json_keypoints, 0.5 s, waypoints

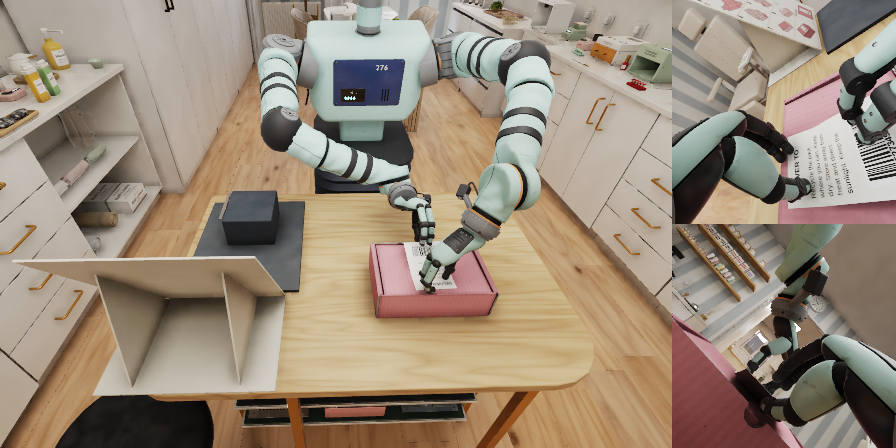R 574 77 91, 82 5 -57, 56 11 82, 20, tips 13 22 104, 18 54 105, 3 55 105. L 665 84 80, 0 -1 -100, -51 86 0, 30, tips 14 -17 105, 18 -60 105, 4 -60 105. Base. Camera 1085 -114 565, -77 2 -64, 3 100 0
{"right": {"points": [475.6, 71.4, 159.6, 562.9, 75.0, 75.0, 585.3, 79.3, 107.7], "thumb": [13.3, 22.0, 104.4], "index": [17.9, 54.2, 105.1], "middle": [3.1, 54.7, 105.3]}, "left": {"points": [665.1, 84.5, 199.6, 652.4, 105.5, 79.5, 677.9, 62.3, 79.7], "thumb": [13.8, -16.9, 105.1], "index": [18.0, -59.7, 105.2], "middle": [3.8, -59.6, 105.1]}, "base": [0.0, 0.0, 0.000]}

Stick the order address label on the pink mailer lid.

{"right": {"points": [451.4, 71.9, 162.2, 537.5, 75.4, 76.0, 561.6, 80.1, 110.8], "thumb": [12.2, 21.0, 104.4], "index": [17.9, 57.2, 105.1], "middle": [3.1, 57.2, 105.3]}, "left": {"points": [665.7, 84.9, 187.9, 651.9, 107.2, 68.0, 678.4, 62.2, 67.9], "thumb": [12.7, -19.4, 104.0], "index": [18.0, -64.4, 106.1], "middle": [3.7, -63.7, 106.7]}, "base": [-0.1, 0.0, 0.000]}
